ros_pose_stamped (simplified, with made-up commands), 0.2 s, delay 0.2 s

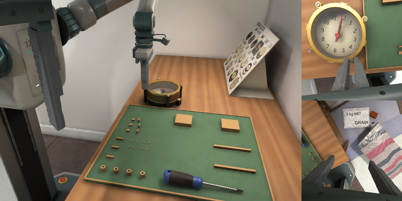R 428 -487 348, 0 0 -100, -58 -81 0, 92. L 408 224 80, 0 0 -100, 5 -100 0, 13. Base. Camera 626 -665 508, -19 86 -48, 98 21 0
right_pose: {position: {x: 0.4277, y: -0.4866, z: 0.3477}, orientation: {x: -0.952, y: 0.307, z: 0.001, w: 0.000}}
right_gripper: {position: 0.0918}
left_pose: {position: {x: 0.4084, y: 0.2237, z: 0.0802}, orientation: {x: 1.000, y: 0.024, z: -0.001, w: 0.001}}
left_gripper: {position: 0.0126}
base: {forward: 0.0000, left: 0.0000, turn_left: 0.000}

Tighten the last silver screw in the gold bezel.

right_pose: {position: {x: 0.4278, y: -0.4867, z: 0.3473}, orientation: {x: -0.952, y: 0.307, z: 0.001, w: 0.000}}
left_pose: {position: {x: 0.4083, y: 0.2240, z: 0.0799}, orientation: {x: 0.867, y: 0.498, z: -0.001, w: 0.001}}
base: {forward: 0.0000, left: -0.0001, turn_left: 0.000}
